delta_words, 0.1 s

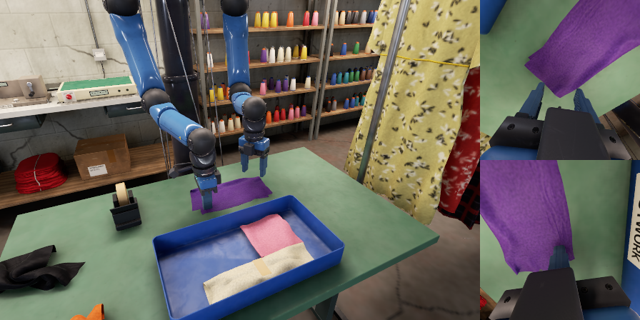R -109 535 666, 0 100 1, 35 1 -94, 0. L 45 488 798, 1 100 -2, -86 2 50, 60. Base. Camera 548, 0 49 87, 100 1 0

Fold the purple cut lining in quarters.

R down 2 tipaway 0 open 4 L near 1 B500500500
